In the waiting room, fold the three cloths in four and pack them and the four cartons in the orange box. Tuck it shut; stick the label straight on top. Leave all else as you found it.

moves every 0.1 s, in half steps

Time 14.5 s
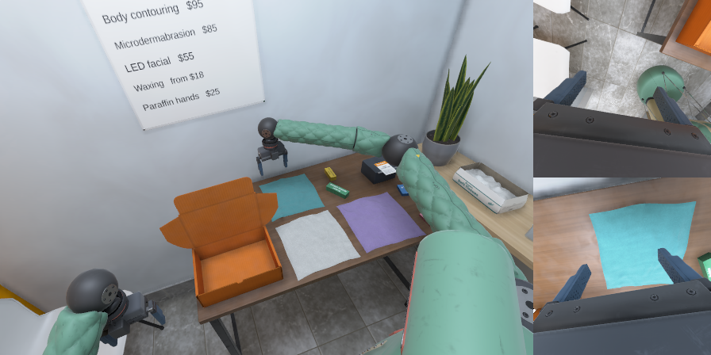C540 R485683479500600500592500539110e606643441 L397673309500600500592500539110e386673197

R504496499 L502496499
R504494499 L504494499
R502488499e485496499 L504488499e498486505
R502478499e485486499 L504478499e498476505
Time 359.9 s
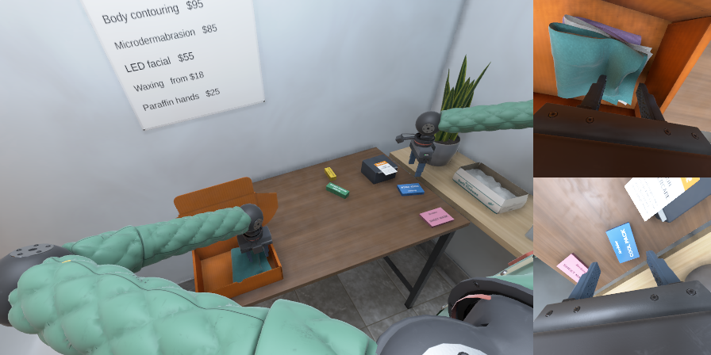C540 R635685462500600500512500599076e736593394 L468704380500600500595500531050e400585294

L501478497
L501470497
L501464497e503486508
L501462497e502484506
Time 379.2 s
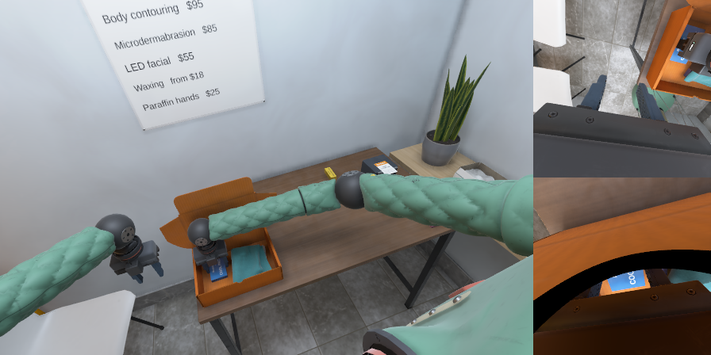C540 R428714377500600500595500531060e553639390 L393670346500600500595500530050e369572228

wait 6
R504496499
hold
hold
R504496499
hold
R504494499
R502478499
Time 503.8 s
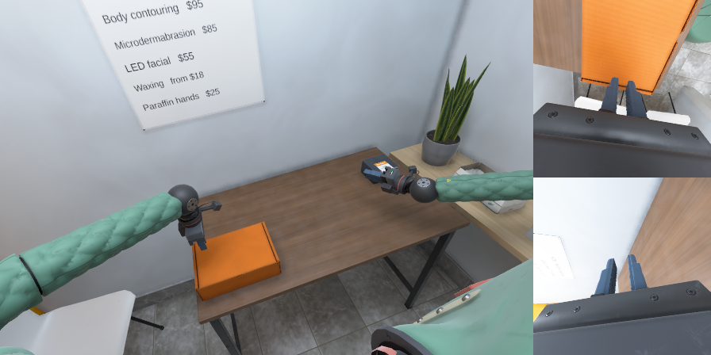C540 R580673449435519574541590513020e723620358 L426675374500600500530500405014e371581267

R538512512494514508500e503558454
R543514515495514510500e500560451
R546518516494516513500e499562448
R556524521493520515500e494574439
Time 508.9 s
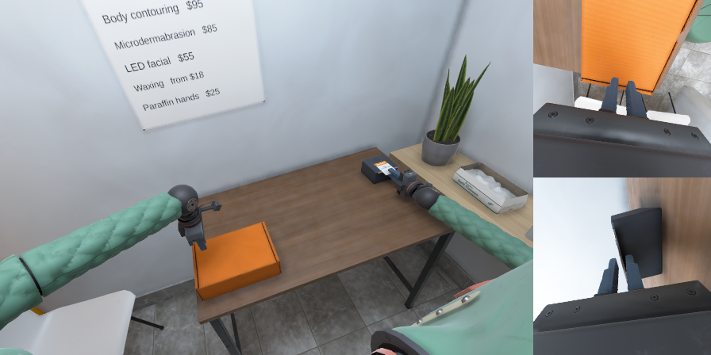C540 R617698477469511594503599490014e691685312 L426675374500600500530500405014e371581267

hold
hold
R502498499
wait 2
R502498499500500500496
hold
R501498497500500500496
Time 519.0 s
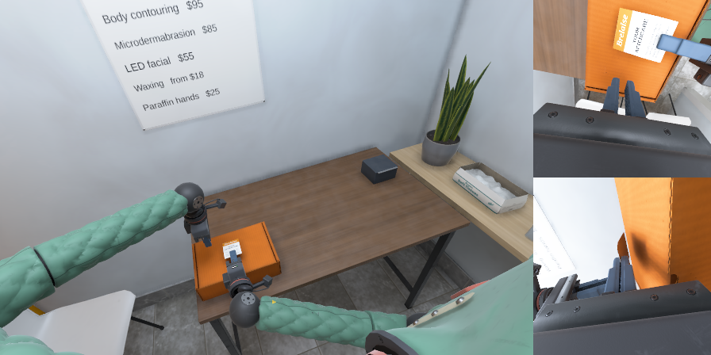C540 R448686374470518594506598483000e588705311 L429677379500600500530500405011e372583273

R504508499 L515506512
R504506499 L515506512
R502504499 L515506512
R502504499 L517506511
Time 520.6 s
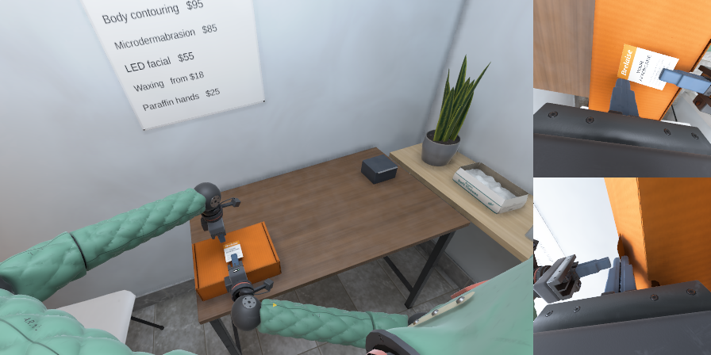C540 R449691373470518594506598483000e589706311 L438685386500600499530499405000e376587286

hold
hold
L504496499
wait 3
L506500500
L511504501
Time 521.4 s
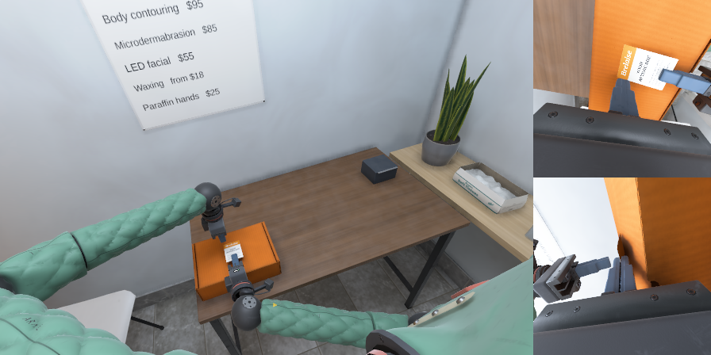C540 R449691373470518594506598483000e589706311 L438685387500600499530499405000e376587286

L515510501
L518514502
L518518502
L518520502503500501500
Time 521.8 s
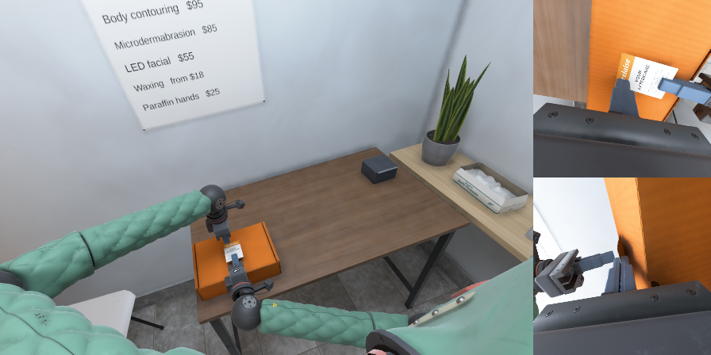C540 R449691373470518594506598483000e589706311 L441689387500600500530500405000e377589288

L516522503
L513518502
L509514501
L506510498
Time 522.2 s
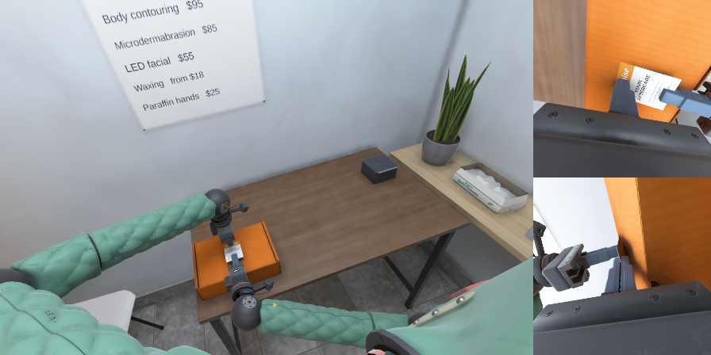C540 R449691373470518594506598483000e589706311 L443693388500600501530501405000e378591290

L504504499
L502500499
hold
hold
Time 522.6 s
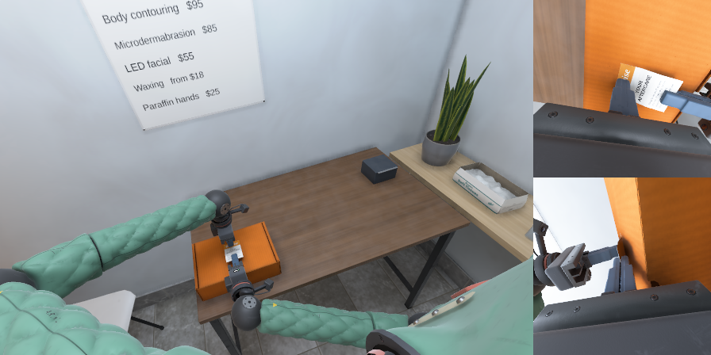C540 R449691373470518594506598483000e589706311 L443694388500600501530501405000e378592290

hold
L504498499
L504502499
L501504497
L501504497
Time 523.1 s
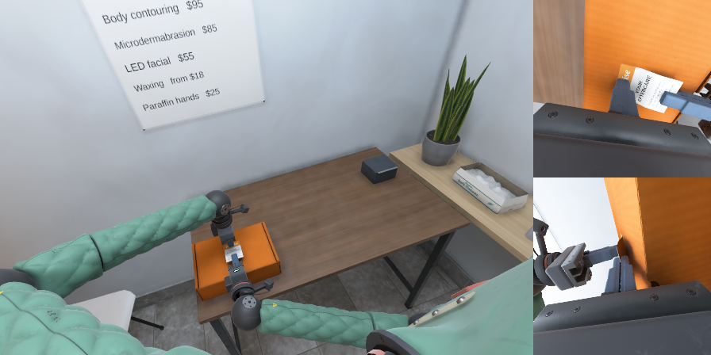C540 R449691373470518594506598483000e589706311 L443694388500600501530501405000e379592291

R504496499
hold
hold
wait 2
R502496499500500500509
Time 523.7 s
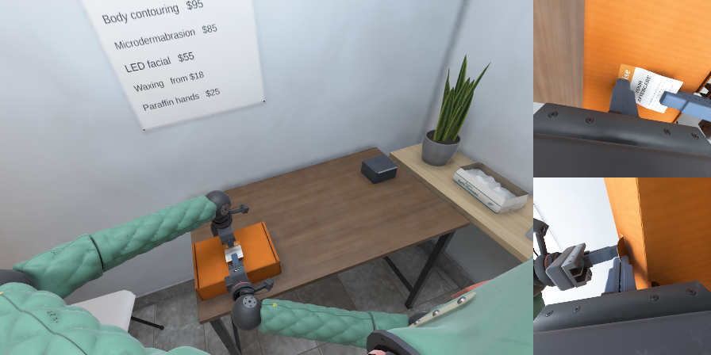C540 R449691373469518593506598483000e589706311 L443695388500600501530501405000e379592290

L502502499
hold
R502496499
L501502497
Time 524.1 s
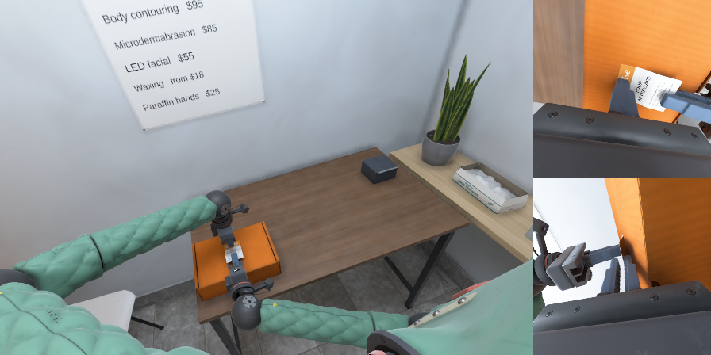C540 R449691374470518593506598483009e589706311 L443695388500600501530501405000e379592291

hold
R502496499500500500503
R502494499
R503494497
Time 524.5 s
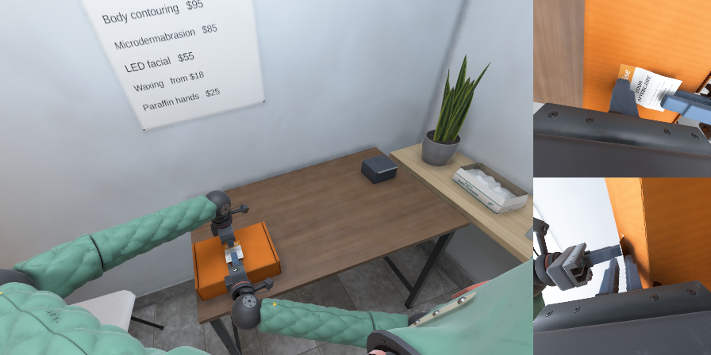C540 R449691374470518593506598483012e589706311 L443695388500600501530501405000e379592291

hold
R506496492
R508494487
R508492480
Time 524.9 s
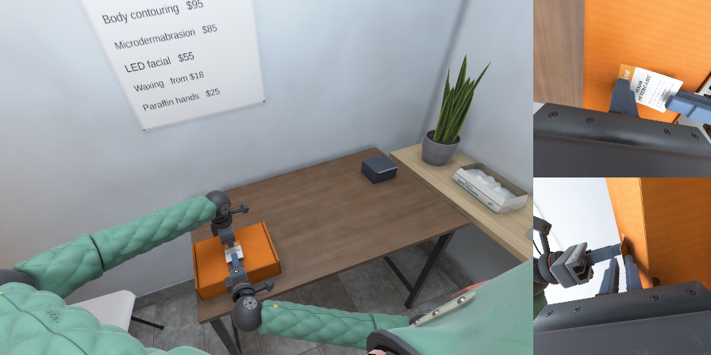C540 R450690372470518593506598483012e589706310 L443695388500600501530501405000e379592290

R509492478
R509492478
R511492477
R510492480e499500498
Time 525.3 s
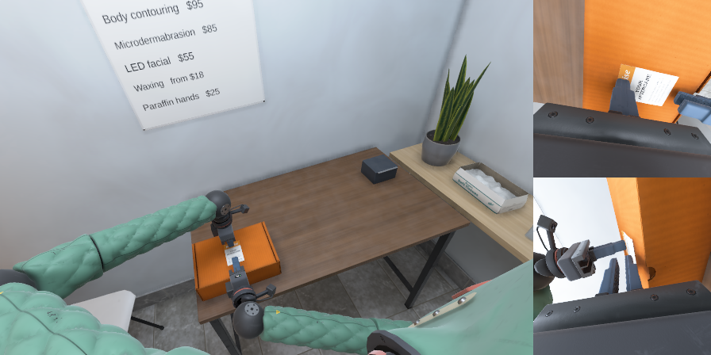C540 R451689367469518593506598483012e590706307 L443695388500600501530501405000e379592290

R509494482
R507496489
R504498492
hold
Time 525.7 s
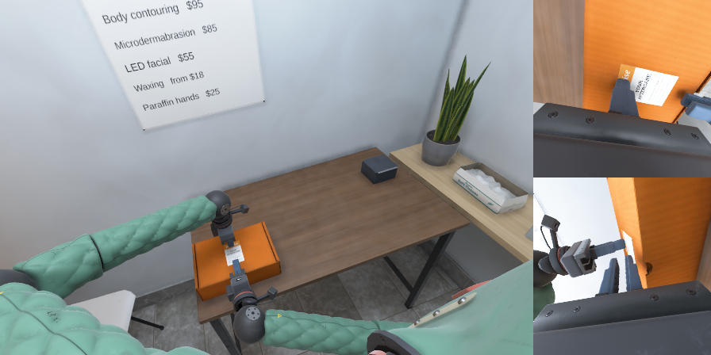C540 R452689365470518593506598483012e591707306 L443695388500600501530501405000e379592291

hold
hold
L501494497
L502490495497500499500
L504488492
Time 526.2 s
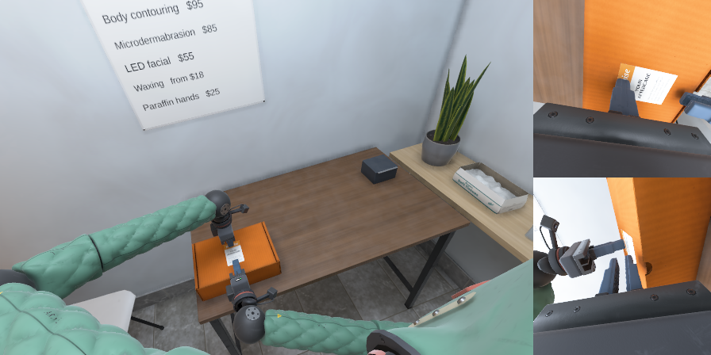C540 R451689365470518593506598483012e591707306 L443694388500600500530500405000e378592290

L506490487
L511492477
L512494468
L512496468
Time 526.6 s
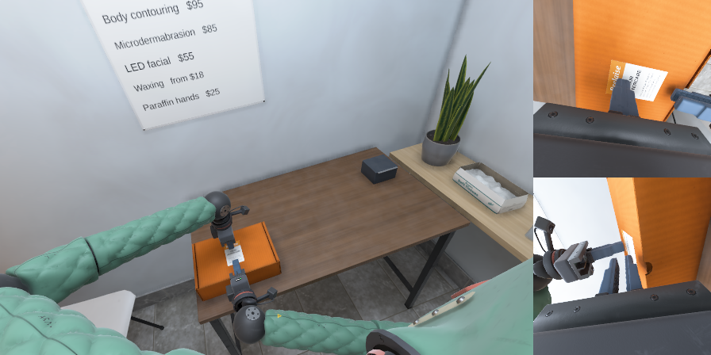C540 R452689365470518593506598483012e591707306 L444693383500600500530500405000e377592287

L510498475
L507504485
L506506492
L505504496
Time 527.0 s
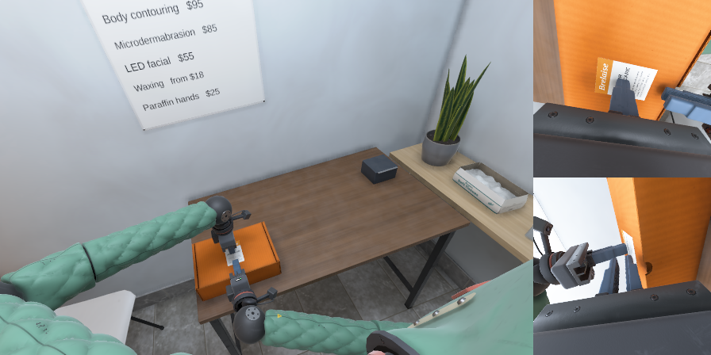C540 R452689365470518593506598483012e591707306 L446694380500600500530500405000e377592286

hold
hold
hold
L502498499
L502502499
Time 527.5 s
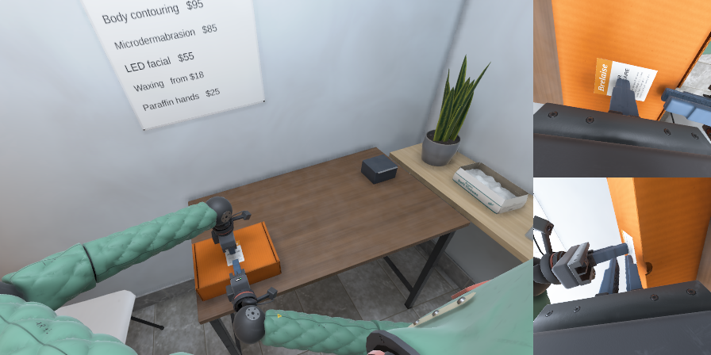C540 R452689365470518593506598483012e591707306 L446694380500600500530500405000e377593286

L504504499
L503504497
L503506497
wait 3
L503504497
hold
hold
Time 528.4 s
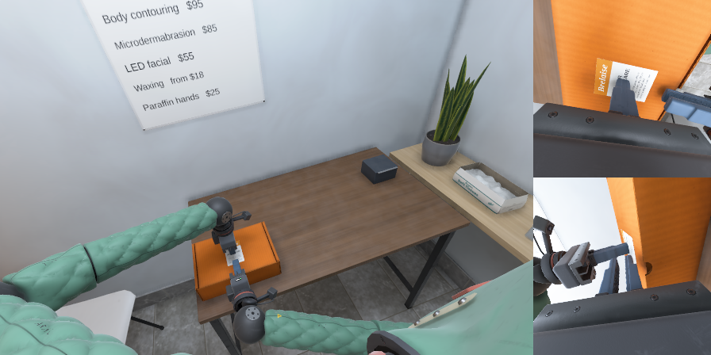C540 R452689365470518593506598483012e591707306 L446695380500600500530500405000e377593286

hold
L504494499
L505492496
L506488492
L506488487
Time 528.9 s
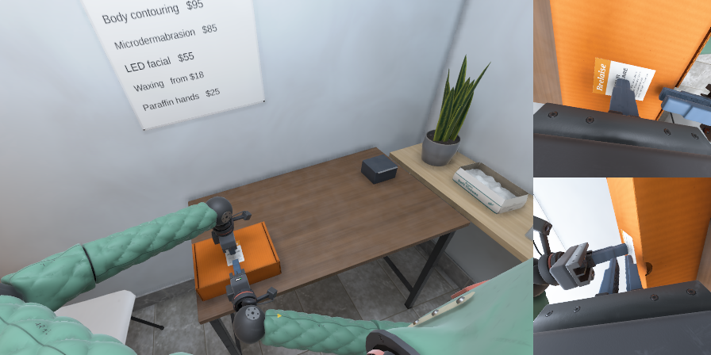C540 R451689365470518593506598483012e591707306 L446694379500600500530500405000e377593285

L510488480
L513494470
L513496470
L510500475
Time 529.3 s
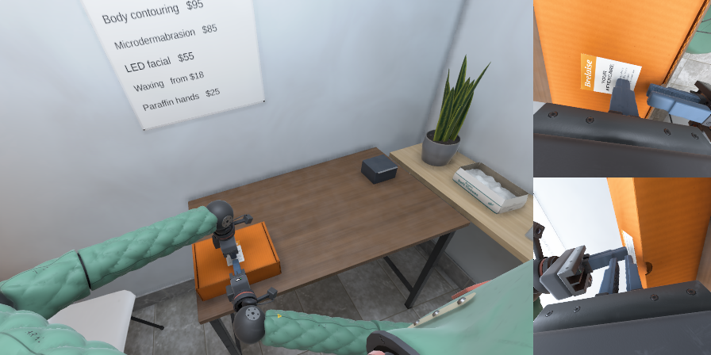C540 R452689365470518593506598483012e591707306 L448693374500600500530500405000e376593282

L507504483
L505508490
L504504494
hold
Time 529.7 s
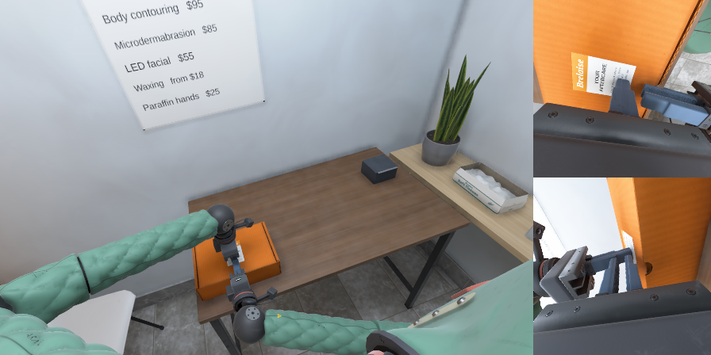C540 R452689365470518593506598483012e591707306 L448694372500600500530499405000e375593281

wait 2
L502498499
L502502499
L502504499
L504504499
